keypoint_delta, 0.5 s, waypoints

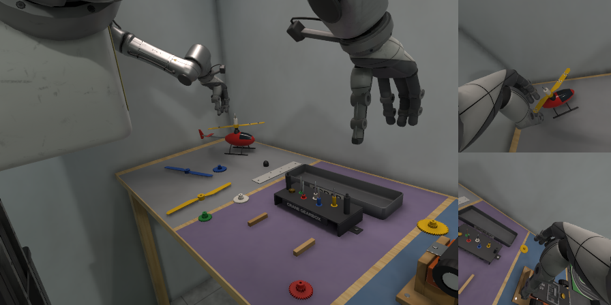R 226 151 464, 0 100 0, 83 0 56, 104, tips 9 -10 133, 25 112 135, 7 113 135, -11 113 131. L -56 229 1126, 0 100 -1, -36 -1 -93, 30, tips 15 -27 134, 25 -73 136, 7 -74 135, -11 -43 72. Base. Camera 424, -4 34 94, 99 12 0

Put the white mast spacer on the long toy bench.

R501500500499500500499500500 L549501541503500502497500504t500500501i500500499m500500500r500500500 B500500500
